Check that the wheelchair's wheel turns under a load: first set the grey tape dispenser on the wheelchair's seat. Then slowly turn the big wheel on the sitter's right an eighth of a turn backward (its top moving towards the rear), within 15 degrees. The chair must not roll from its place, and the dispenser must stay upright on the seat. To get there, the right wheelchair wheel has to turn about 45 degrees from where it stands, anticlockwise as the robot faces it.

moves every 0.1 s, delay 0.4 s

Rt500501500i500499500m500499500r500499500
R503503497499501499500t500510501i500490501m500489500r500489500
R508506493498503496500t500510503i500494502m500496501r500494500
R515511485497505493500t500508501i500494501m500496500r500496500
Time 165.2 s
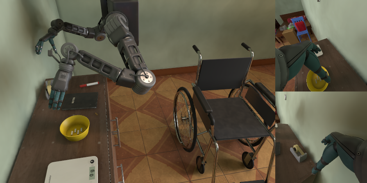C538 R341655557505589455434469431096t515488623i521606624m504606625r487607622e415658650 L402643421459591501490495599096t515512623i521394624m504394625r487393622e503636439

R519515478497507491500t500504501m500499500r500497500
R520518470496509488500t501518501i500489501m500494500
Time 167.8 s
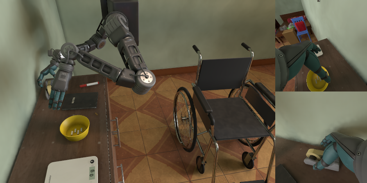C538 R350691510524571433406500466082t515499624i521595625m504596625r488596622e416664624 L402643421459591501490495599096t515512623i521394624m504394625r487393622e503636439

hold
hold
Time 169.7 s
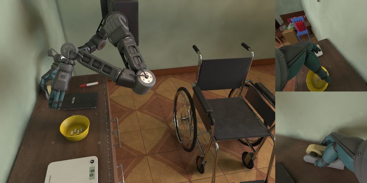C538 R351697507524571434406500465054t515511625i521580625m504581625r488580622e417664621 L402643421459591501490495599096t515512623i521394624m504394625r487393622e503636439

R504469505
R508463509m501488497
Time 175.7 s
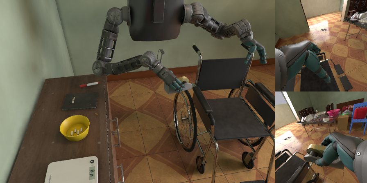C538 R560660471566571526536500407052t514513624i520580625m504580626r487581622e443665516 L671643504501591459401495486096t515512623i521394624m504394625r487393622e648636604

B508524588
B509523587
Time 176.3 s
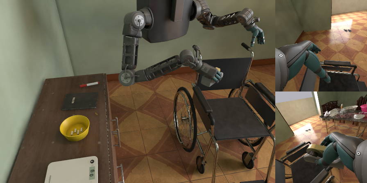C538 R612660493551571549569500428052t514513624i522580625m504580626r488581622e487665490 L702643566517591462414495449096t515512623i521394624m504394625r487393622e642636650

B511514579
B511512577
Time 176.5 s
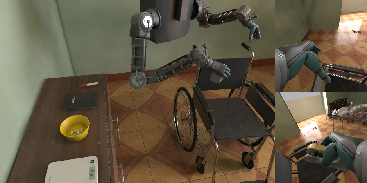C538 R626660503545571555578500437052t514513624i522580625m504580626r488581622e502665484 L706643587522591465421495439096t515512623i521394624m504394625r487393622e636636662

Rt505539489i499478496m500488497 B511510574
B510508572
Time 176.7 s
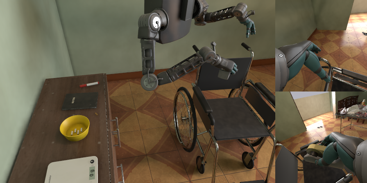C538 R639660513538571560585500447052t514513624i522580625m504580626r488581622e518665480 L708643606526591468429495429096t515512623i521394624m504394625r487393622e629636673

B509507569
B508506567
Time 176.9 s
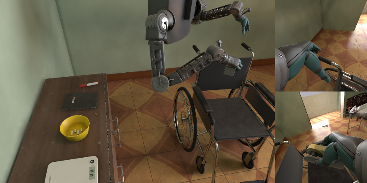C538 R650660527529571565592500460052t514513624i522580625m504580626r488581622e539665476 L705643629530591472440495420096t515512623i521394624m504394625r487393622e616636685

B507504564
B507503561
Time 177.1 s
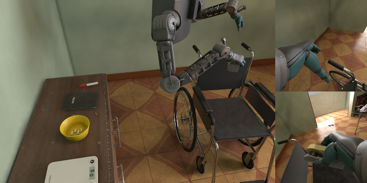C538 R656660535523571567594500467052t515513624i521580625m504580626r488581622e546665475 L703643641532591474447495415096t515512623i521394624m504394625r487393622e611636688

B506503558
B505503555
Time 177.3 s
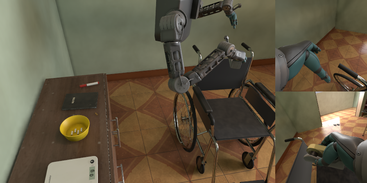C538 R662660545516571569597500477052t515513624i521580625m504580626r487580622e558665474 L697643655535591478456495410096t515512623i521394624m504394625r487393622e601636693

B504502551
B503501548
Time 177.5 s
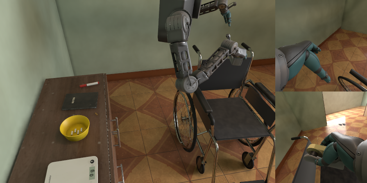C538 R666660555510571570599500486052t515513624i521580625m504580625r487580622e569665475 L691643668537591481464495407096t515512623i521394624m504394625r487393622e592636696

B502500545
B502500541
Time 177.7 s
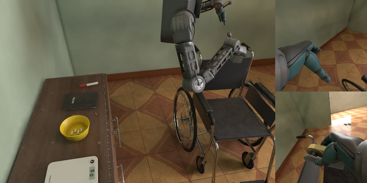C538 R668660563504571571600500495052t515513624i521580625m504580625r487580622e579665475 L683643678538591484473495404096t515512623i521394624m504394625r487393622e582636698

B502500537
B501501534
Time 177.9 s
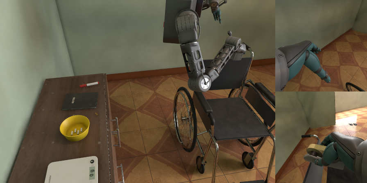C538 R669660572498571571600500502052t515513624i521580625m504580625r487580622e587665477 L676643687539591487480495402096t515512623i521394624m504394625r487393622e574636699

B501501530
B501500526
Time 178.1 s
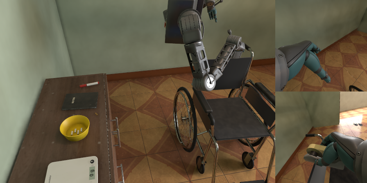C538 R670660578494571571600500509052t515513624i521580625m504580625r487580622e594665478 L668643694540591490487495401096t515512623i521394624m504394625r487393622e566636699

B500499522
B500500519
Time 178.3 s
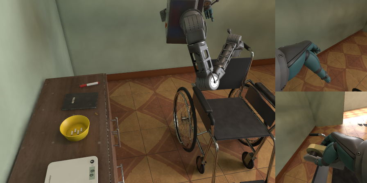C538 R669660585489571570599500516052t515513624i521580625m504580625r487580622e601665481 L660643701541591493493495400096t515512623i521394624m504394625r487393622e556636699

B500500515
Rt503539489 B500500511
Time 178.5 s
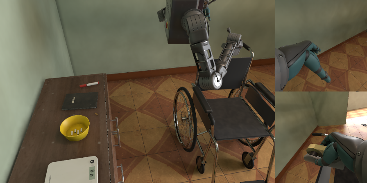C538 R669660589487571570598500519052t515513624i521580625m504580625r487580622e603665482 L656643704541591494497495400096t515512623i521394624m504394625r487393622e553636699

B500500507
hold
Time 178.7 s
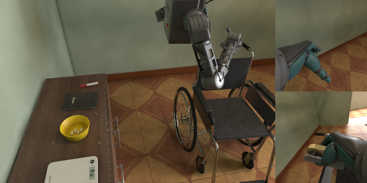C538 R669660592484571569597500522052t515513624i521580625m504580625r487580622e607665483 L652643707541591495500495400096t515512623i521394624m504394625r487393622e549636698

hold
hold
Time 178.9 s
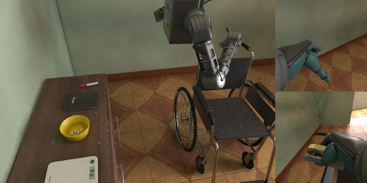C538 R668660594483571569597500525052t515513624i521580625m504580625r487580622e609665484 L648643709541591496502495400096t515512623i521394624m504394625r487393622e546636698

R504500492500501500500 L502499499500502500500
R507503483500502500500 L503498499500505499500
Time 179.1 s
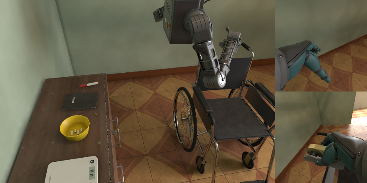C538 R668660595482571568597500526052t515513624i521580625m504580625r487580622e610665484 L647643709541591497503495400096t515512623i521394624m504394625r487393622e545636698

R511506473500503500500 L504497498500508498500
R514509466500504500500 L504498497500511498500
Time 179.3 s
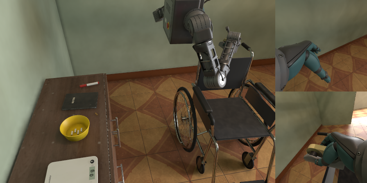C538 R668660596482571568597500526052t515513624i521580625m504580625r487580622e610665484 L647643710541591497504495400096t515512623i521394624m504394625r487393622e545636698

R517513460499505500500 L506496496501513498500
R519517457499506500500 L507496496501515498500
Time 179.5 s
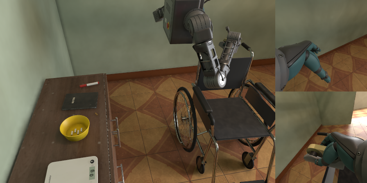C538 R668660595482570569597500525052t515513624i521580625m504580625r487580622e609665484 L647643709541591497503495400096t515512623i521394624m504394625r487393622e545636698

R519521456500506500500 L508495496501516497500
R518526457500507500500 L508496495501516497500e493501495
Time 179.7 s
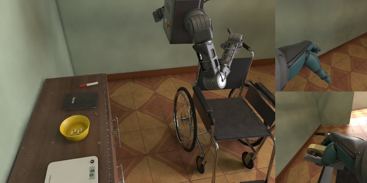C538 R671662588484570569597500523052t515513624i521580625m504580625r487580622e606663477 L648642709542590493495495400096t515512623i521394624m504394625r487393622e543637696

R516531460500507500500 L508496494501516496500e493500496
R514535464500507500500 L508496495502516496500
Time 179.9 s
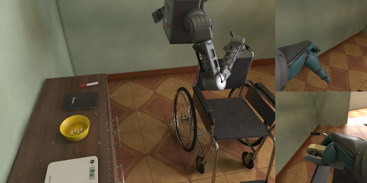C538 R674665582486571569598500520052t515513624i521580625m504580625r487580622e605662474 L649642708543590491488496401096t515512623i521394624m504394625r487393622e543637695

R511541469499507500500 L508496494502515496500
R509545474499507500500 L508495493502515496500
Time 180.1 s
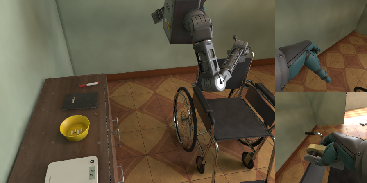C538 R678669573489570570599500516052t515513624i521580625m504580625r487580622e601660468 L651641707543589486476497403096t515512623i521394624m504394625r487393622e542638694

R506548478500507500500t502539489 L508495493502516496500
R505548480500506499500 L508496493502516496500
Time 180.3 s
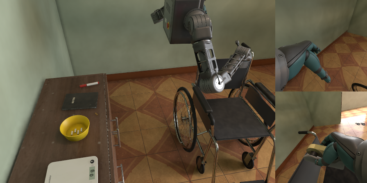C538 R681676564492570571599500511052t515513624i521580625m504580625r487580622e597658464 L652640706543588482465498406096t515512623i521394624m504394625r487393622e540638694

R502549483500504500500 L509497492502516496500
R500550486499503500500e499501503 L509497491503515495500
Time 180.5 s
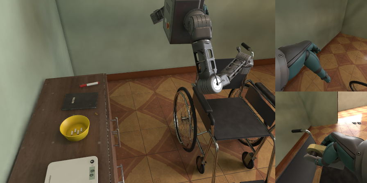C538 R684684557496571571600500506052t515513624i521580625m504580625r487580622e593657461 L654639704543588479455501411096t515512623i521394624m504394625r487393622e539638693

R498551490e501503505 L508496490503515495500
R497551492500502500500e503505507 L507497489503515495500
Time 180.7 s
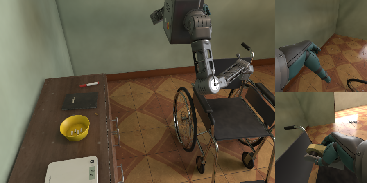C538 R685695553499571571600500501052t515513624i521580625m504580625r487580622e590658462 L656638703543587475445503417096t515512623i521394624m504394625r487393622e539639692

R496552493500503500500 L508497488503515495500
R496552493500504500500 L508497488504515494500
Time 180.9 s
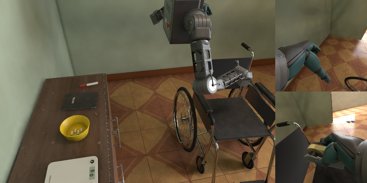C538 R686708548501570571600500498052t514513624i521580625m504580625r487581622e588659462 L658637700542586471433507426096t515512623i521394624m504394625r487393622e539639692

R496552493499505500500 L508497487504515493500
R496551493499505500500 L507498486504514493500
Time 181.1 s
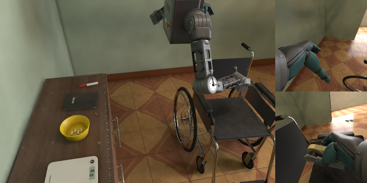C538 R685716547502571571600500497052t514513624i521580625m504580625r487581622e589659463 L659637699542585469428511431096t515512623i521394624m504394625r487393622e539639692

R496550495500504500500 L506499486504512494500e499499500
R499546496500503500500 L506499487504511494500
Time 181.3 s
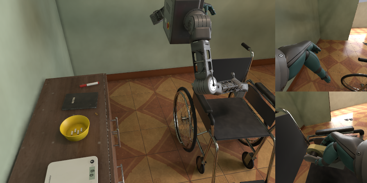C538 R684727545503570571600500495052t514513624i521580625m504580625r487581622e589660465 L660636696542584466421515440096t515512623i521394624m504394625r487393622e539639692

R500540497 L506499488503510494500
R500536498499502500500 L505499489503508494500
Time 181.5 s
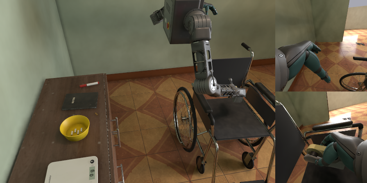C538 R684739544506571571600500492052t514513624i521580625m504580625r487581622e591662468 L662635693542583464416521449096t515512623i521394624m504394625r487393622e539640692

R500530498 L504500490503507496500
R499525499 L503500492502506497500
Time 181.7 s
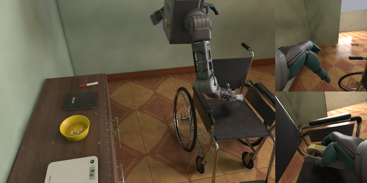C538 R682750543508570571599500489052t514513624i521580625m504580625r487581622e595663471 L663635690542583463413526458096t515512623i521394624m504394625r487393622e539640691

R501518499 L503499494501504497500
R501513500 L502499495501503498500
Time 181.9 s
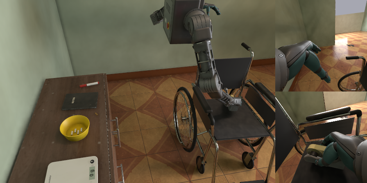C538 R682758543509570570599500488052t514513624i521580625m504580625r487581622e601663474 L665635688543582462411531465096t515512623i521394624m504394625r487393622e539640691

R501507499 L501500497501502499500
Rt504539489r500495500
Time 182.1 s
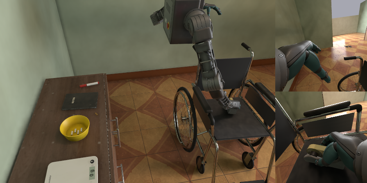C538 R682765542510571570599500486052t514513624i521580625m504580625r487581622e605664479 L665635686544581462411534471096t515512623i521394624m504394625r487393622e539640691

hold
hold
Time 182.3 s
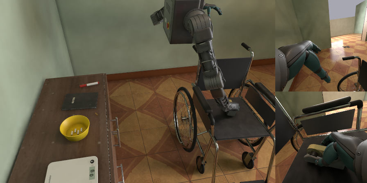C538 R682770542510571570599500486052t514513624i521580625m504580625r487581622e609665485 L666635684545581461411537474096t515512623i521394624m504394625r487393622e540641691

hold
hold
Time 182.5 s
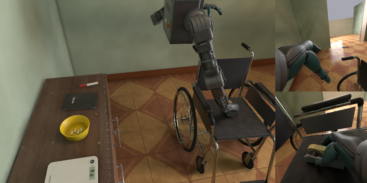C538 R682771542510571570599500486052t514513624i521580625m504580625r487581622e609665486 L666634684544581461411537476096t515512623i521394624m504394625r487393622e540640691

R501501499
R501503499
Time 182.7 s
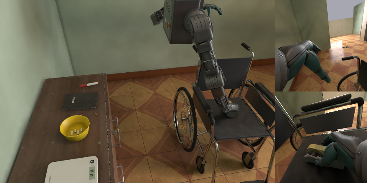C538 R682771542510571570599500486052t514513624i521580625m504580625r487581622e609665486 L666635684544581461411538476096t515512623i521394624m504394625r487393622e540641691

R501504500
R500505500
R500506499
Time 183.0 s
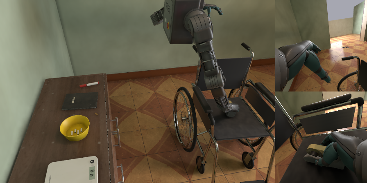C538 R682772542510571570599500486052t514513624i521580625m504580626r487581622e610665486 L666635684544581461411538476096t515512623i521394624m504394625r487393622e540641691

R501505499
R500498499
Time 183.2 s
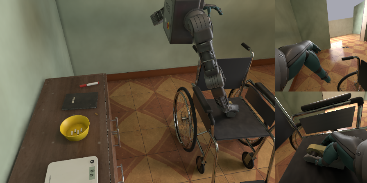C538 R682772542510571570599500486052t514513624i521580625m504580626r487581622e610666488 L666635684544581461411537476096t515512623i521394624m504394625r487393622e540641691

hold
hold
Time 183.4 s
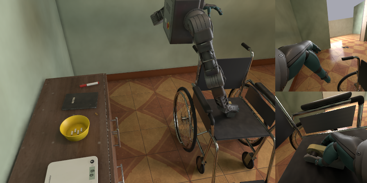C538 R682773542510571570599500486052t514513624i521580625m504580625r487581622e611666489 L666635684544581461411537476096t515512623i521394624m504394625r487393622e540641691

R501499500
hold
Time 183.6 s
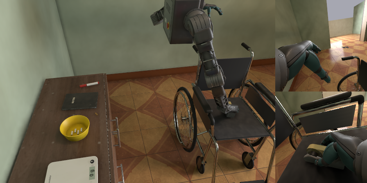C538 R682774542510571570599500486052t515513624i521579625m504580625r487580622e611666491 L666635684544581461411537476096t515512623i521394624m504394625r487393622e540640691

hold
R502500500t503530493i500484497m501491498 L501500498501501499500t500495501i500505501m500506500r500506500
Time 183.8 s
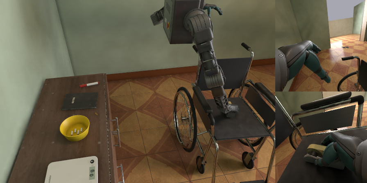C538 R682774542510571570599500486052t515513624i521580625m504580625r487580622e610666489 L666635684544581461411537476096t515512623i521394624m504394625r487393622e540641691

Rt501510499i500494500m500497500r500499500 L502500496501503498500t500489501i500512501m500512500r500512500
Rt500499500i500501500m500501500r500501500 L503500493502504498500t500488501i500514501m500512500r500512500
Rt500497500i500504500m500504500r500504500 L504499492503505497500t500487500i500512500m500512500r500512500
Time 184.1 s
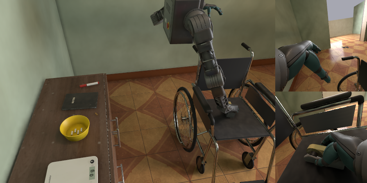C538 R682774542510571570599500486052t515513624i521580625m504580625r487580622e611666489 L666635684544581461411537476096t515512623i521394624m504394625r487393622e540641691

Rt500496500i500506500m500506500r500506500 L505499490504506497500t500488500i500511500m500512500r500512500
Rt500485499i500516500m500516500r500516500 L505499488504507496500t500488500i500511500m500512500r500512500
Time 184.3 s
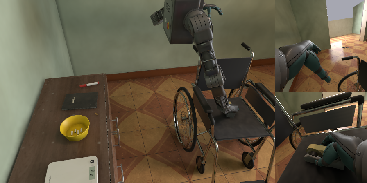C538 R682774542510571570599500486052t515513624i521579625m504580625r487580622e611666490 L666635683545581461411538477096t515509624i521398625m504397625r488396622e540641691

Rt501479498m500517500r500517500 L506499486504508495500t500488500i500511500m500512500r500512500
R499499500t500487500i500512500m500512500r500512499 L506499484505509495500t500494500i500502500m500501500r500505500
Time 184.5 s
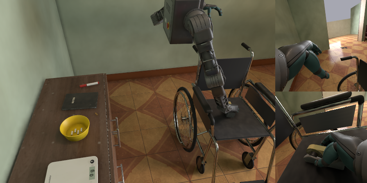C538 R682774542510571570599500486055t515510624i521580626m504581626r487581622e611666490 L667635682545581461411540480079t515501624i521408626m504405625r488405622e540641691

R498492497501500500500t500496500 L507500484505510495500t501483498i500507499m500503499r500505500
R499483494t500503501 L507500483505510495500t500499500i500502500m500501500
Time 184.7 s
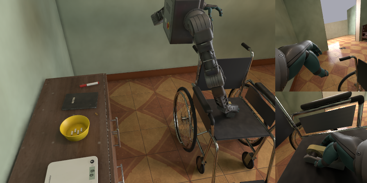C538 R682774542510571570599500486062t515508624i521584626m504585625r487585622e611666490 L668634680545581462411543486065t515493624i521414626m504413625r488413622e541641692

R499472488501500499500 L507500482505509494500t501488498i500510499m500507499r500502500
R499463484501500498500 L507500481505509494500t499505500i500499500m500503500
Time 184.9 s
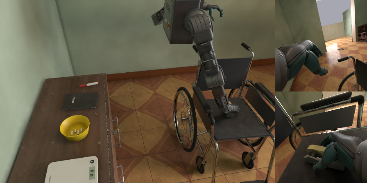C538 R682774542510571570599500486088t515493624i521596626m504597626r487598622e611666490 L669634677546580461412547492051t515486624i521421626m504420625r488420622e542641692

R499456479503500495500 L508499481505510495500t499504500
R500453476505499493500 L508499480505510495500t499507501
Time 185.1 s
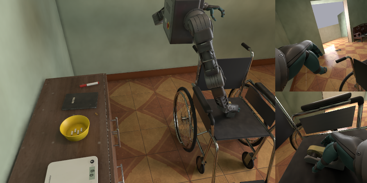C538 R682771542510570570599500486092t515492624i521599626m504599626r487599621e610666487 L671634673546580461413550501044t516479624i521423625m504419625r488421622e543641693

R501454471507499489500 L509499479505509494500
R501458466509500487500 L509499477506509494500e513495509
